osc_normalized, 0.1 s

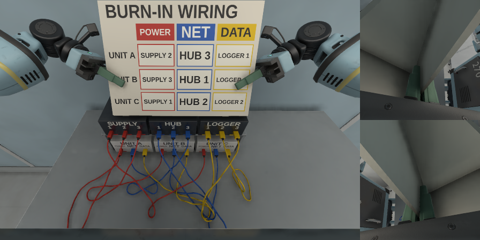R 536 -172 289, -27 84 -47, 86 -1 -50, 3. L 541 173 294, -28 -84 -46, -86 1 50, 3. Base. Head 0 48. Camera 164 0 547, 67 0 -74, 0 -100 0

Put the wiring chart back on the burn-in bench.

[-0.005, 0.000, 0.019, 0.000, 0.000, 0.000, 1.00, -0.005, 0.000, 0.019, 0.000, 0.000, 0.000, 0.98, 0.000, 0.000, 0.000, 0.000, 0.000]
